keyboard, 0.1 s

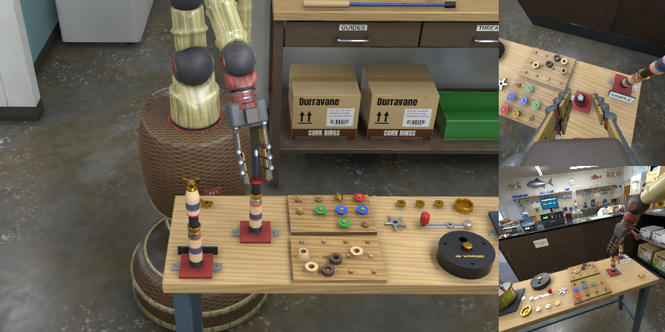R 18 958 1284, 15 89 -42, -94 0 -34, 44. Base. Camera 1153, 0 59 81, 100 0 0

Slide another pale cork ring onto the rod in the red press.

> a1 w4
